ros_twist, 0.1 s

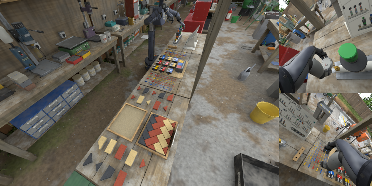R 368 -479 420, 1 0 -100, 100 -1 1, 34, tips 15 22 124, 23 71 126, 6 71 126, -10 41 66, -21 39 59. L 449 204 125, 0 0 -100, -94 -34 0, 38, tips 15 -19 124, 24 -73 125, 6 -72 125, -10 -43 56, -22 -42 51. Base. Camera 875 -2417 959, -35 60 -72, 89 45 -5

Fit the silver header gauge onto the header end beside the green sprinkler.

right_twist: {linear: {x: 0.000, y: 0.000, z: 0.000}, angular: {x: 0.00, y: 0.00, z: 0.00}}
right_gripper: {position: 0.034}
right_thumb: {thumb_x: 0.000, thumb_y: 0.000, thumb_z: 0.000}
right_index: {index_x: 0.000, index_y: 0.000, index_z: 0.000}
right_middle: {middle_x: 0.000, middle_y: 0.000, middle_z: 0.000}
right_ring: {ring_x: 0.000, ring_y: 0.000, ring_z: 0.000}
right_little: {little_x: 0.000, little_y: 0.000, little_z: 0.000}
left_twist: {linear: {x: 0.000, y: 0.000, z: 0.000}, angular: {x: -0.04, y: 0.01, z: 0.00}}
left_gripper: {position: 0.024}
left_thumb: {thumb_x: 0.000, thumb_y: 0.000, thumb_z: 0.000}
left_index: {index_x: 0.000, index_y: 0.000, index_z: 0.000}
left_middle: {middle_x: 0.000, middle_y: 0.000, middle_z: 0.000}
left_ring: {ring_x: 0.000, ring_y: 0.000, ring_z: 0.000}
left_little: {little_x: 0.000, little_y: 0.000, little_z: 0.000}
cmd_vel: {linear: {x: 0.000, y: 0.000}, angular: {z: 0.00}}
